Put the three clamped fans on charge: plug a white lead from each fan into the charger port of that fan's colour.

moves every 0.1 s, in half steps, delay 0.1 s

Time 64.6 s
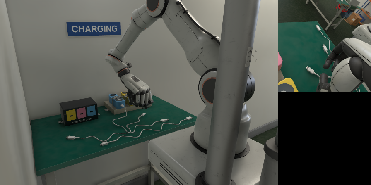C518 R500604493498600501585502447004t524548654i525586657m509561605r486557594l470555585e521482437

R504528499496504499500
R502514500
hold
hold
hold
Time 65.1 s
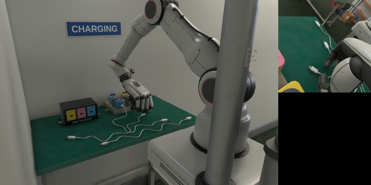C518 R500609493499600499583500445004t524548654i525586657m509561605r486557594l470555585e520485440

R502510500502502502500
R503520505502506502500
R503524505
R502518502
R500512498
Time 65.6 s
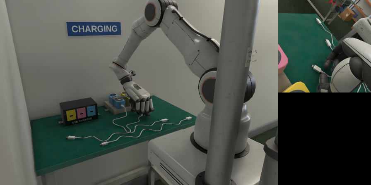C518 R501614494498600499582501442004t524548654i525586657m509561605r486557594l470555585e520487442

R500506498t500503500i500497500
R502504498t500505500i500495500
hold
Rt500503500i500495500
R500502500t500502500i500496500
